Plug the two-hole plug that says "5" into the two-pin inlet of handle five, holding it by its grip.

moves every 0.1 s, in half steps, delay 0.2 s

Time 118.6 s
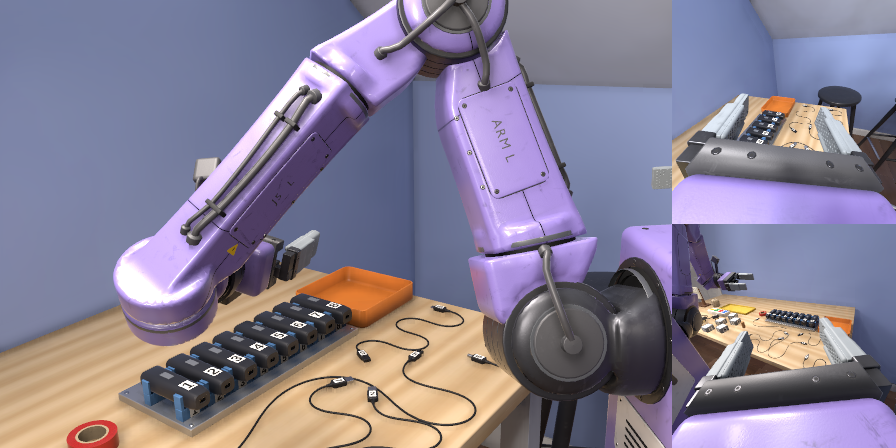C517 R597560457402507517516489598094e727544413 L477560437531507595592524468094e522503407

hold
L500500502
L503502508498502496500
L507508521493504489500
L513516539488508481500e505500507
L521526558479510474500e507500509
L529538573470512469500e511500511
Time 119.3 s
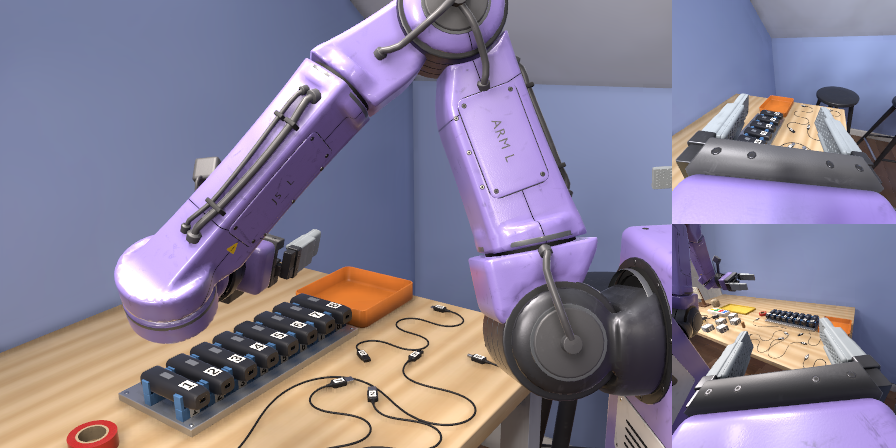C517 R597560457402507517516489598094e727544413 L478561439534508594592519466094e522504408

L540552586462514466500e514502516
L551570595452516467500e517504522
L566588601440518471500e521506526
L578606600431518480500e525506527
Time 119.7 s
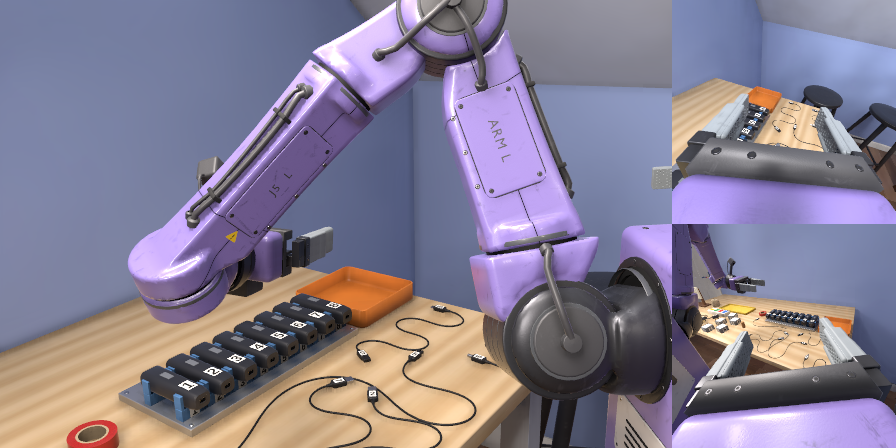C517 R597560457402507517516489598094e727544413 L485569454545520587590492456094e524504410

L587622592426518490500e528506529
L594632582424520505500e532506529
L594638567426522519500e532506529
L591636556430524534500e535506526
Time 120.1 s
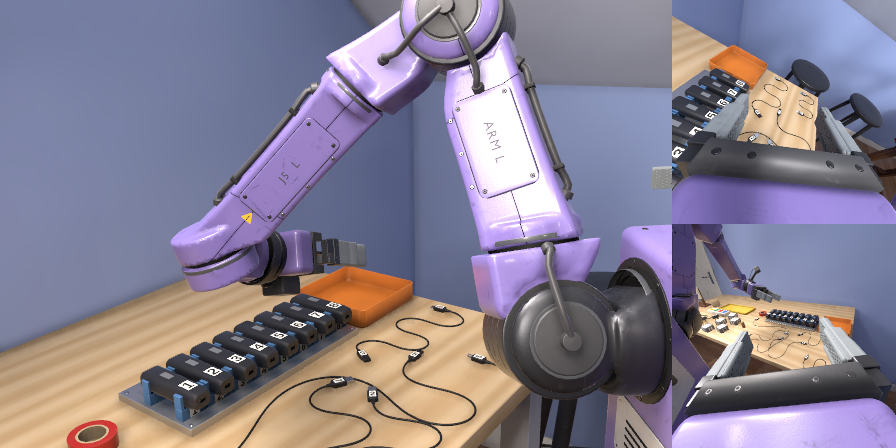C517 R597560457402507517516489598094e727544413 L496585467554543572584470455094e527505414

L582628545439524545500e535504524
L571616540452526552500e537504522
L561600537464526557500e535506520
L551582538476526555500e532506518
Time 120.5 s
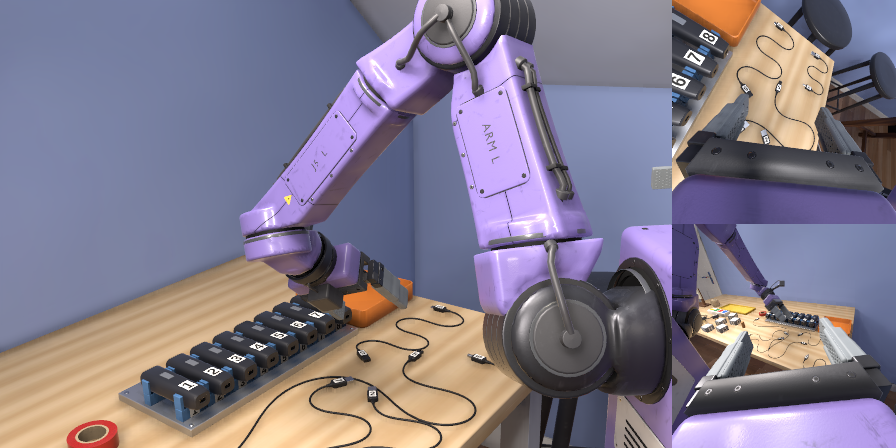C517 R597560457402507517516489598094e727544413 L510606476550574544584470454094e532506418

L543564539486524552500e530504515
L537546538493522545500e525504511
L530532535498520538500e521504508
L524522529501516528500e515502506
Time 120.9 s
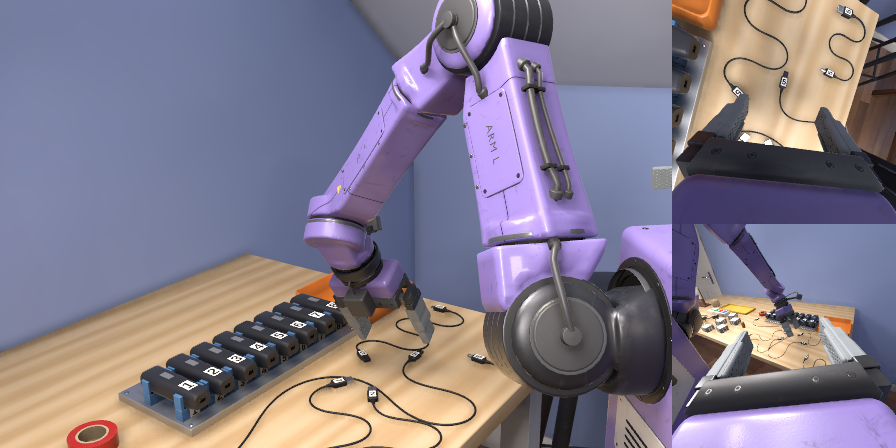C517 R597560457402507517516489598094e727544413 L517618482532590529583488445094e536507421

L517514522502510520500e510502503
Le504500502
hold
hold
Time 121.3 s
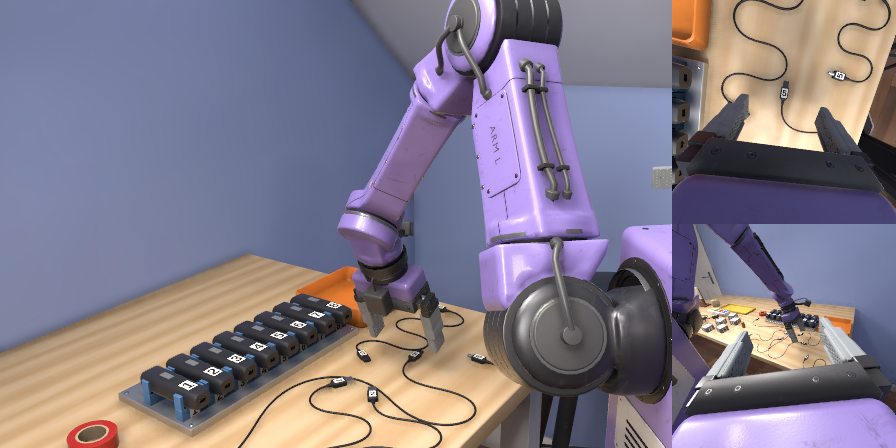C517 R597560457402507517516489598094e727544413 L520621486522594527580499439094e538508422

hold
hold
L502512504502500500460
L507524507502500500460
L509536511500502500460
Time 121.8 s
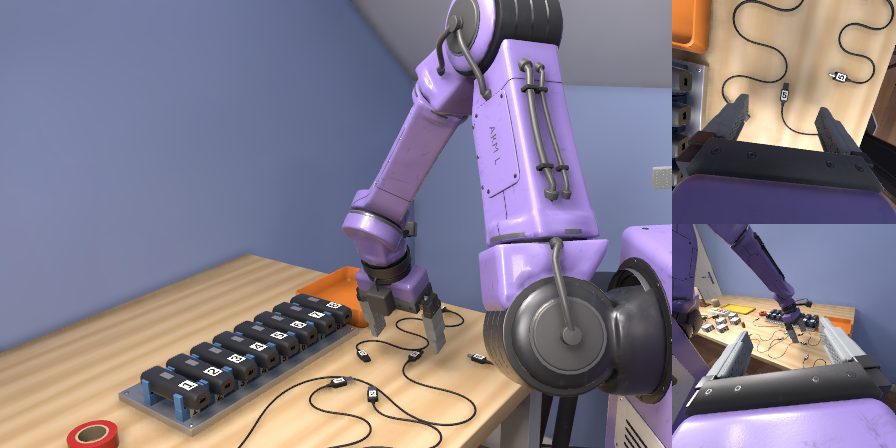C517 R597560457402507517516489598094e727544413 L521621486521594528579500439080e538507422

L510540513500502500474
L510538513
L509530509
L505520507
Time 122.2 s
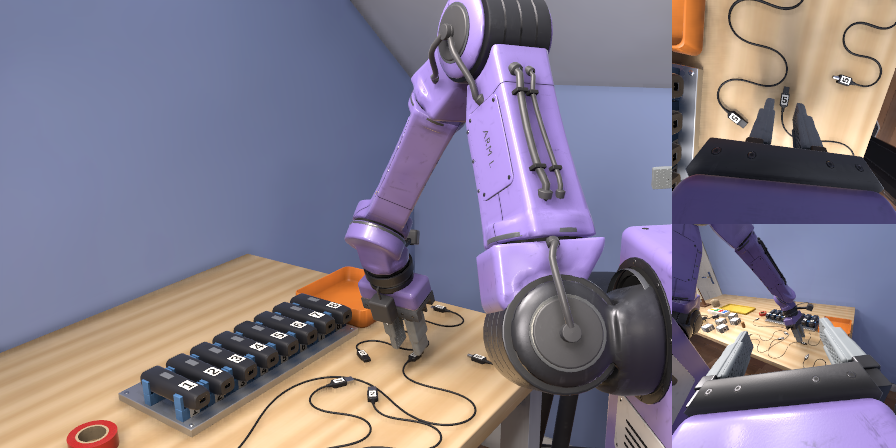C517 R597560457402507517516489598094e727544413 L522626488522594528579500439027e535510426

L502512504
L502506502
hold
hold
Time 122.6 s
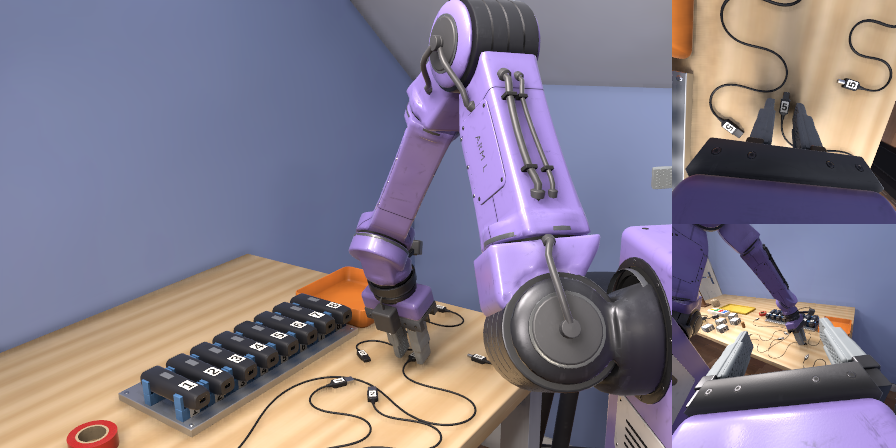C517 R597560457402507517516489598094e727544413 L523629489521594528579500438027e534512428

L500500500500500500473
hold
hold
hold
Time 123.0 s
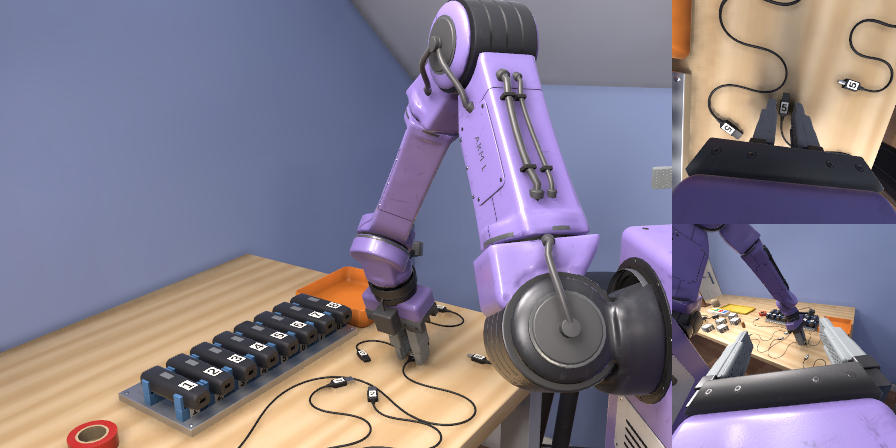C517 R597560457402507517516489598094e727544413 L523630489521594528579500438012e534512428

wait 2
L498484498500496500500
L496468498500492500500
L487448495500482500500
L481440492500474500500
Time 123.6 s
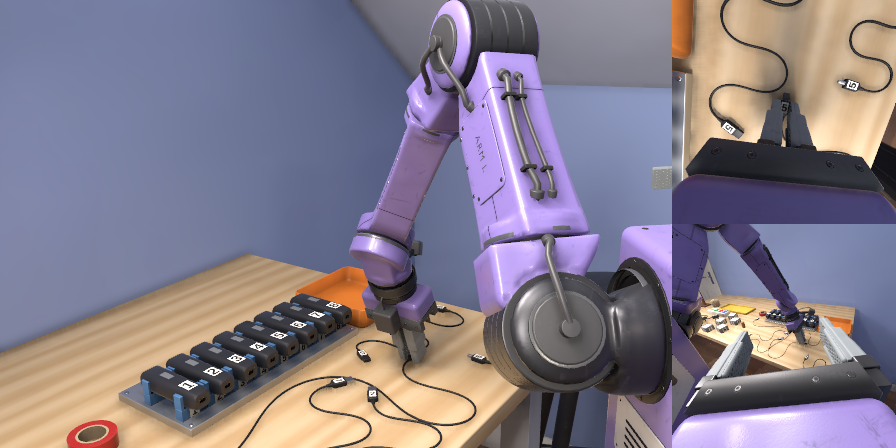C517 R597560457402507517516489598094e727544413 L522627489521594528580500440012e535511427

L473446489500464500500e542478465
L466460486500456500500e539484473
L462474484500452500500e534490482
L460486483500450500500e529494489
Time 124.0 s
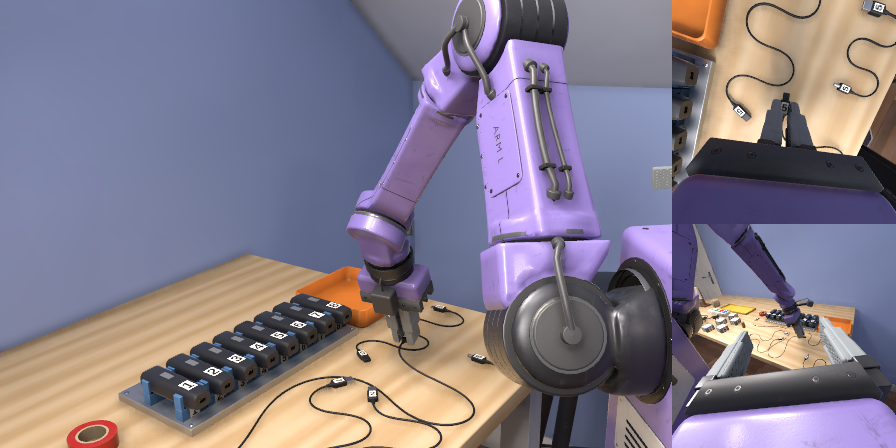C517 R597560457402507517516489598094e727544413 L519619487516594532589500454012e541507421

L458492483500448500500
L458498483500448500500
L455500481500448500500
L455502481500448500500
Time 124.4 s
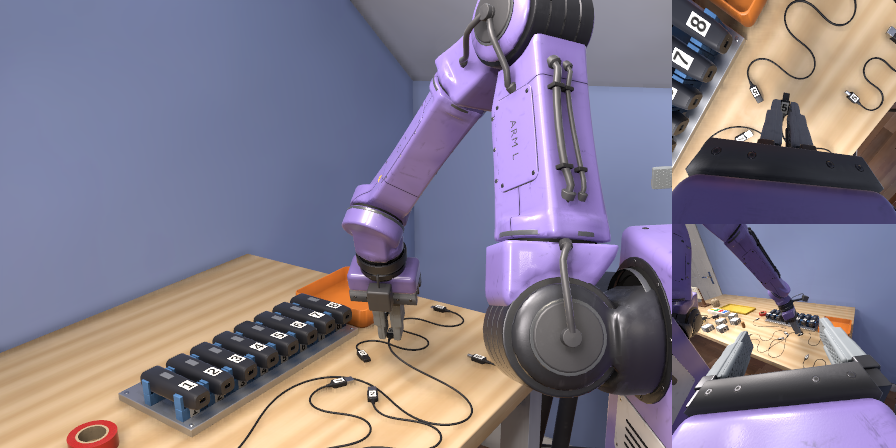C517 R597560457402507517516489598094e727544413 L512618484506594535599500484012e545506420

L457502481500448500500
L457502481500448500500
L459502481500450500500
L457502481500448502500
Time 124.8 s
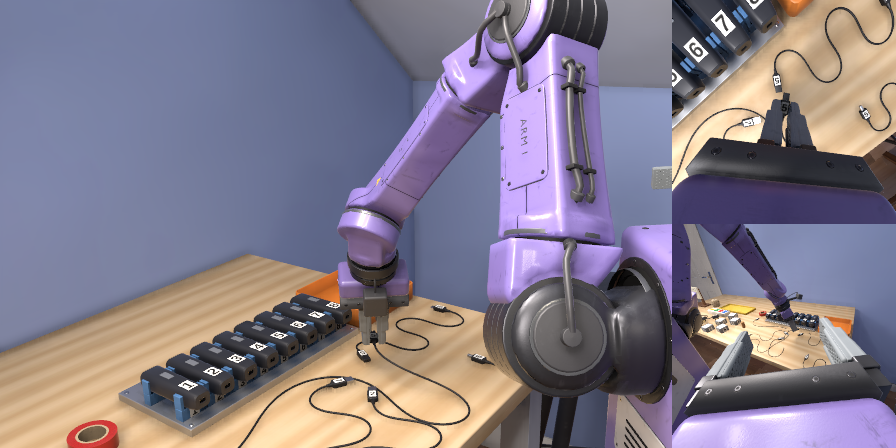C517 R597560457402507517516489598094e727544413 L505618481496594535599499512012e549507420

L457502481500448502500
L457504481500448500500
L457504481500448500500
L457504481500450500500
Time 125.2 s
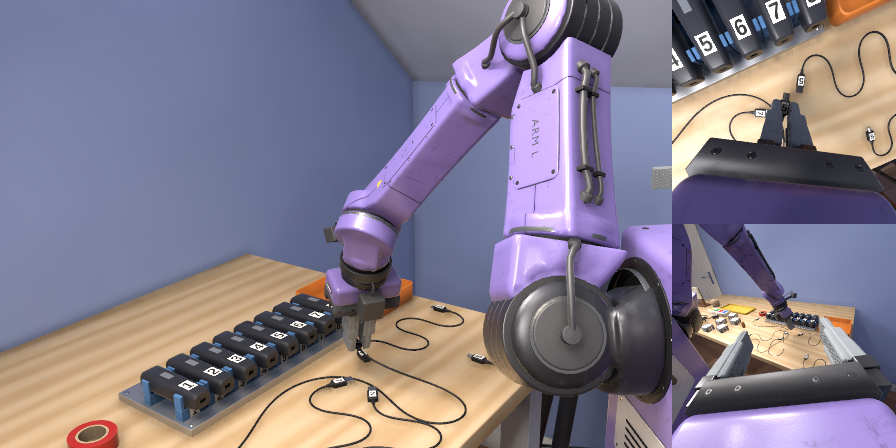C517 R597560457402507517516489598094e727544413 L498619478487593533592499539012e553509422

L457504481498450500500
L456504483498450500500
L456504489498454500500e513524527
L457504497500458500500e505522528
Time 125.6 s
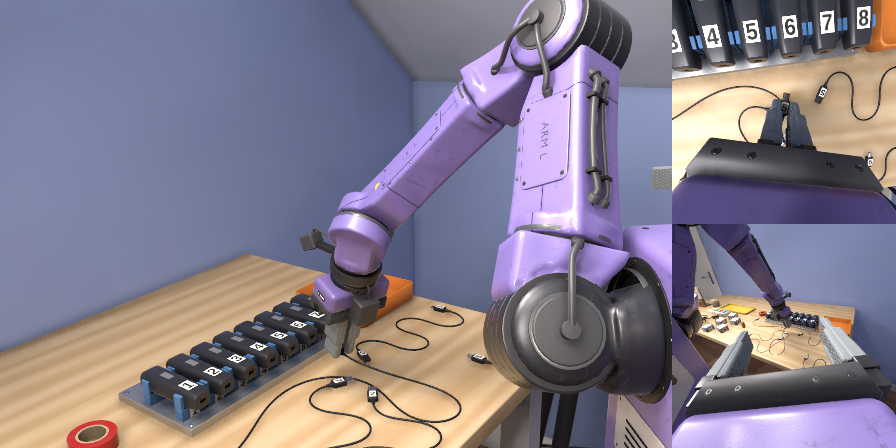C517 R597560457402507517516489598094e727544413 L491619475479594527578499563012e557512426

L461504507500466500500e497522529
L463504512498476500500
L472504515498484500500
L481502512
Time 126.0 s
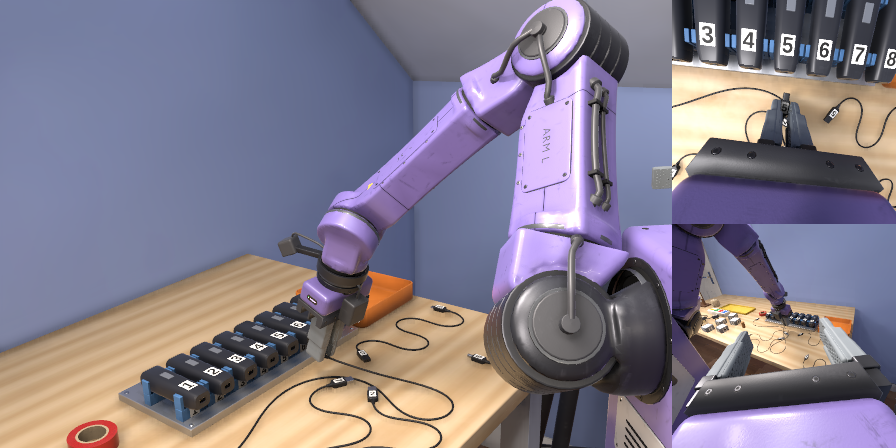C517 R597560457402507517516489598094e727544413 L485620476474594523565500576012e557515431

hold
L496500502
hold
hold
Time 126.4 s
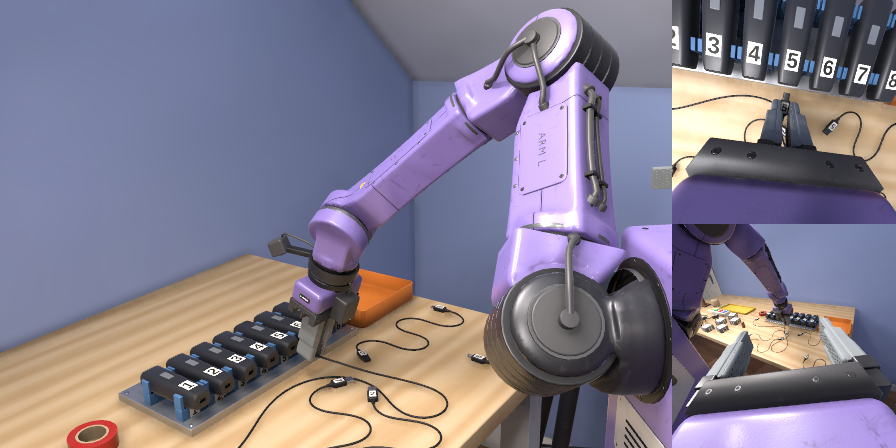C517 R597560457402507517516489598094e727544413 L484620477474594521563500577012e556517433

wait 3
L498500502500498500500
L495500505
L491500507500496500500
L489500507
L489500507
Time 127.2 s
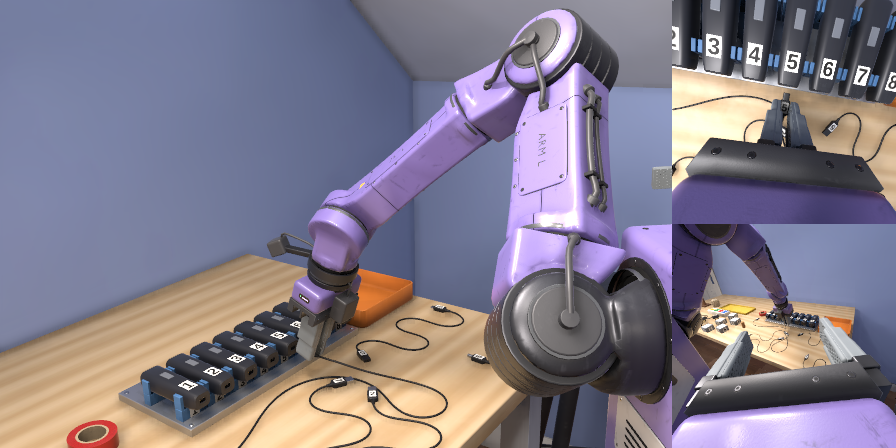C517 R597560457402507517516489598094e727544413 L483620478473594521563500578012e556518434

L489500507502500500500
L489500507
L489500509502500502500
L487500512
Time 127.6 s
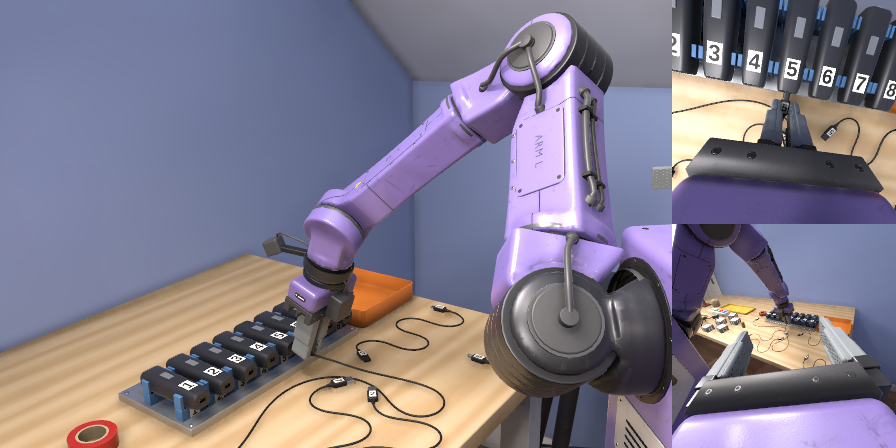C517 R597560457402507517516489598094e727544413 L482620479473594521562500578012e554518435

L485502512
L484502514
L482502514
L482502514
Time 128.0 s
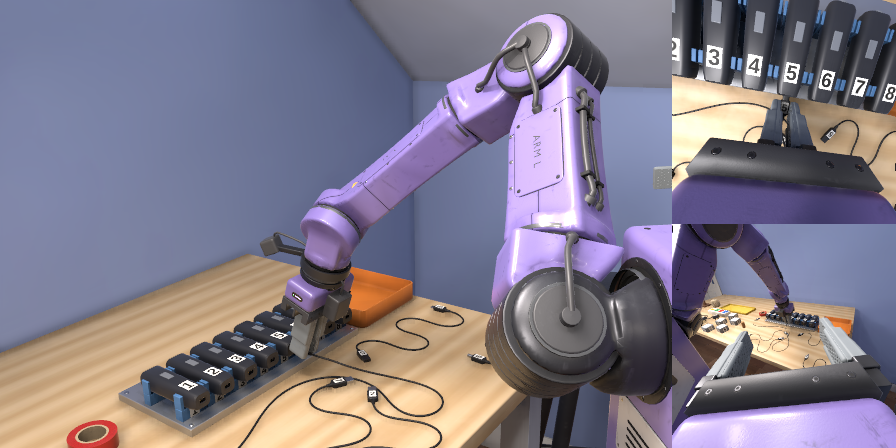C517 R598560456402507517516489598094e727544413 L481620480474594521562500578012e554519435

hold
L487502512
hold
hold
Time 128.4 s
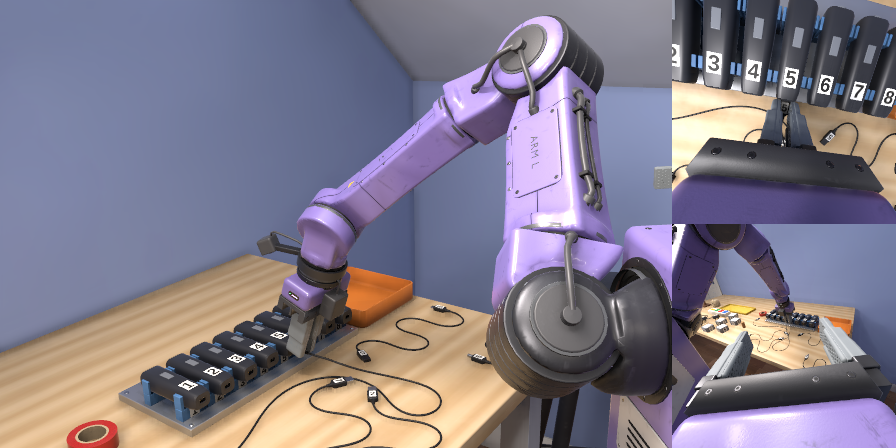C517 R598560456402507517516489598094e727544413 L480620480474594521562500578012e553519436

hold
L493502505
L498502502
L500502500
L502502500
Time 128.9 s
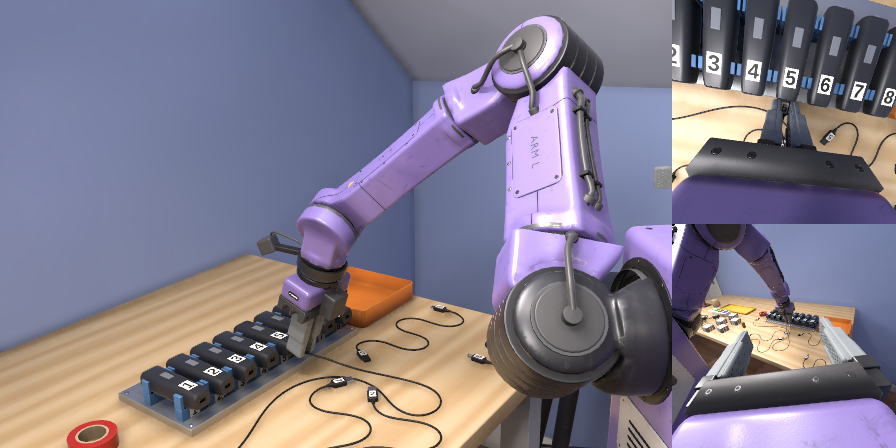C517 R598560457402507517516489598094e727544413 L480620480473594521562500578012e553519436

hold
hold
hold
L502502500500500500520
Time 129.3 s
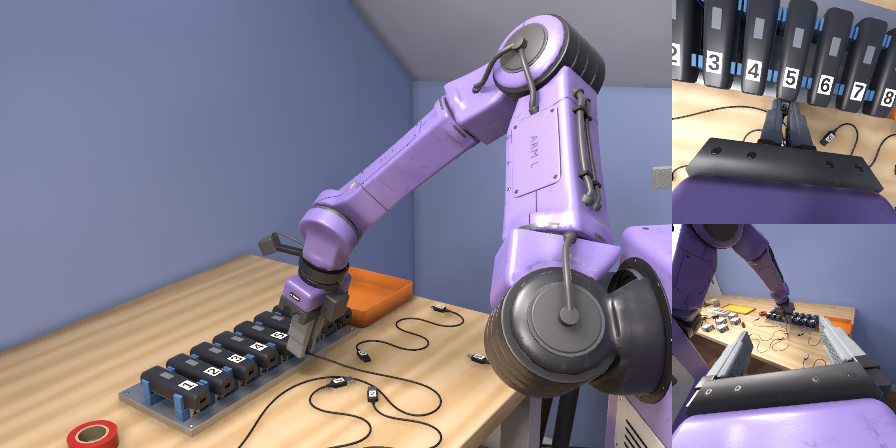C517 R597560457402507517516489598094e727544413 L480620480472594522562500579012e554519435

hold
L500500500
hold
hold
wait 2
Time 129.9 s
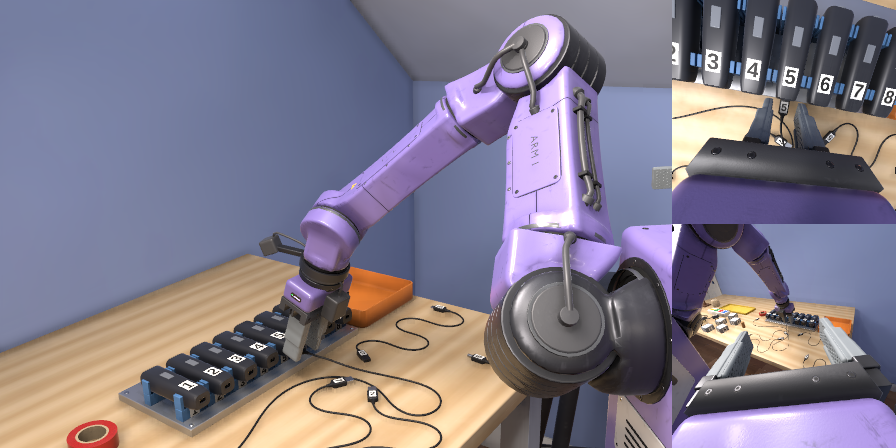C517 R597560457402507517516489598094e727544413 L480620480472594522562500579032e554519435

L502498498500502500500
L505490495500504500500
L509478493500508500500
L518456486500516500500
L528434481500524500500
L533420476500528500500
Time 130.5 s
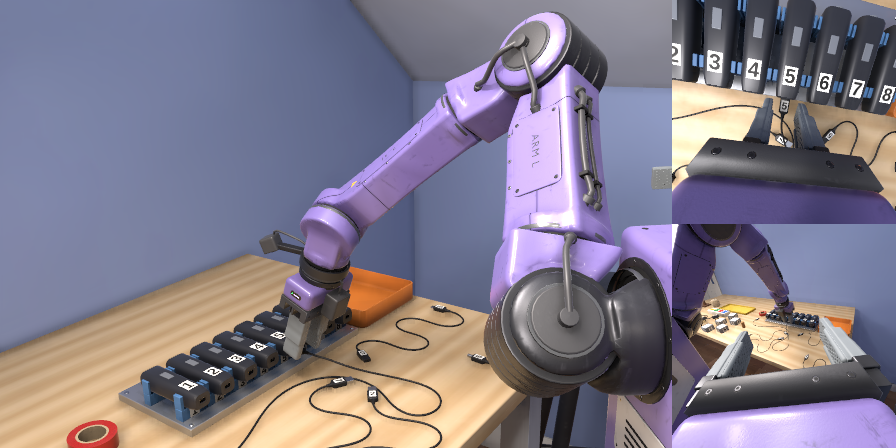C517 R597560457402507517516489598094e727544413 L481618479473594523565500576032e555517433

L535416474500528500500e521452423
L529428476500526500500e516460430
L522446483500520500500e510470445
L515466488498514498500
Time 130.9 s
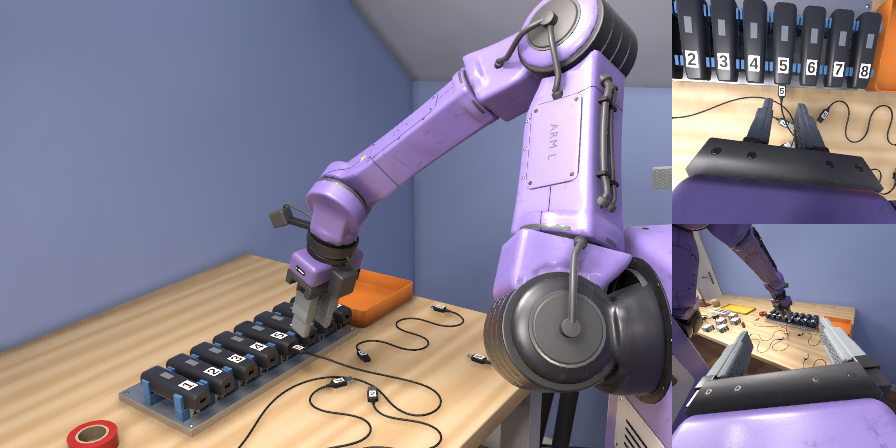C517 R598560457402507517516489598094e727544413 L486605476477593527576500566032e559509422

hold
L504492498
L500496500500500500500
L500498500
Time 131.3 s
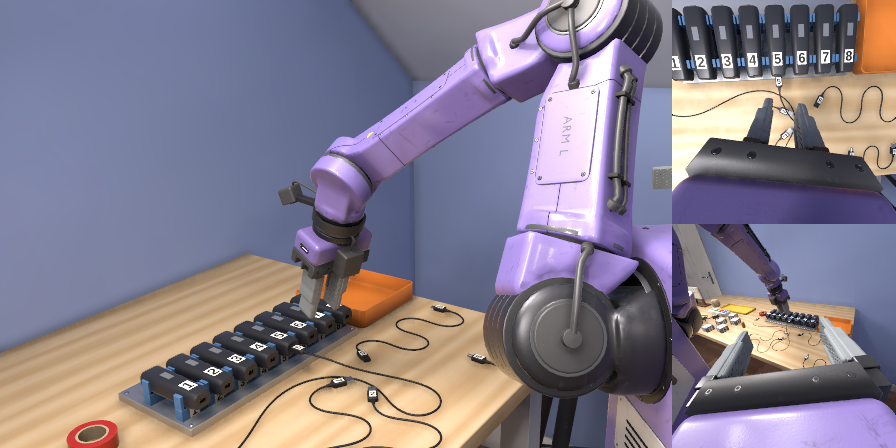C517 R597560457402507517516489598094e727544413 L488601474479594528579500561032e560507417

hold
hold
hold
hold
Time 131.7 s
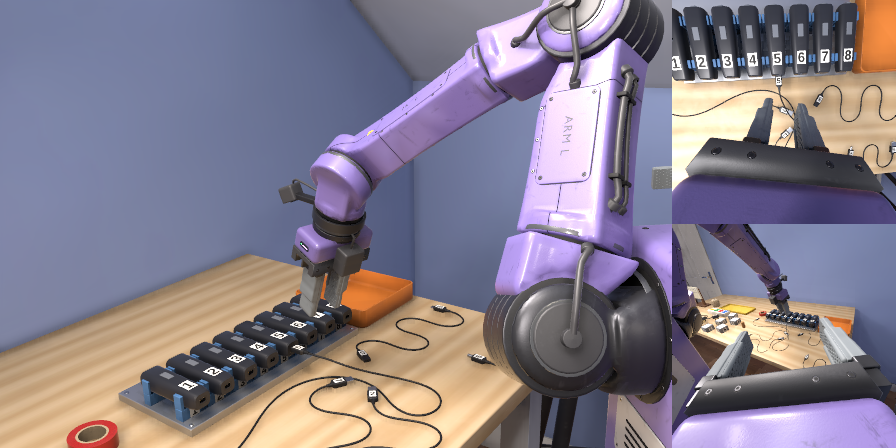C517 R597560457402507517516489598094e727544413 L488601474479594528579500561032e560507417

hold
hold
hold
hold
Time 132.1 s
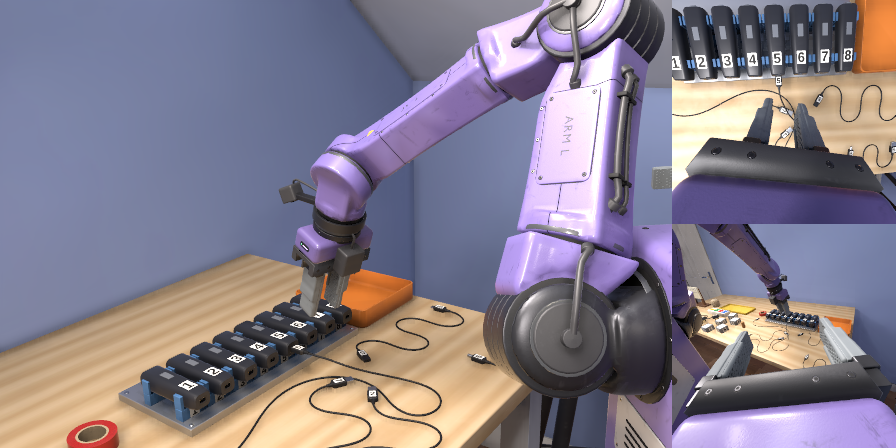C517 R597560457402507517516489598094e727544413 L488601474479594528579500561032e560507417

hold
hold
hold
hold
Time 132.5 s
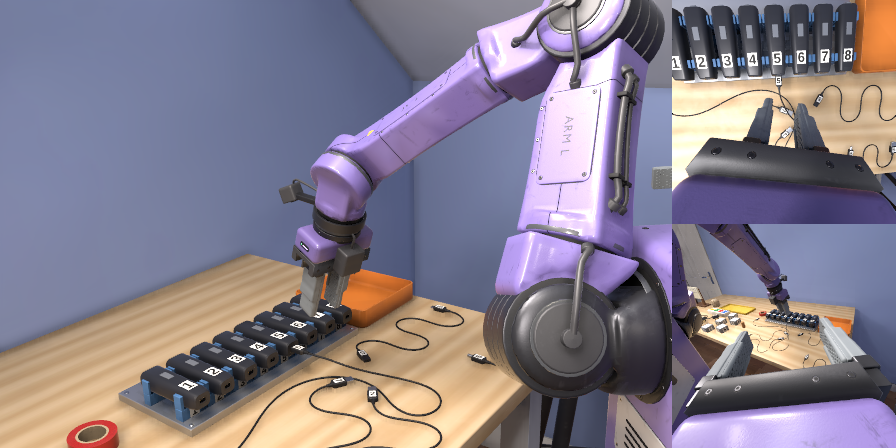C517 R597560457402507517516489598094e727544413 L488601474479594528579500561032e560507417

done
